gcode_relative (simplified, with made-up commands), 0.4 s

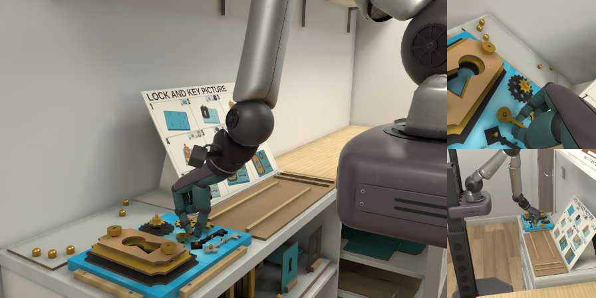R 452 -1 34, 0 -3 -100, 100 -4 0, 0, tips 15 37 124, 16 56 125, 6 46 63, -10 43 56, -22 42 51. Base. Camera 7 582 346, 53 -82 -22, -84 -55 0

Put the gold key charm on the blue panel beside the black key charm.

G91 G1 X0.1 Y0.0 Z26.4 A0.0 B0.0 C0.0 S4.9
M100 (thumb) -0.1 -1.4 0.0
M100 (index) -0.1 1.6 0.0
M100 (middle) 0.1 -0.5 2.6
M100 (ring) 0.1 -1.8 3.1
M100 (little) -0.4 -1.0 2.1
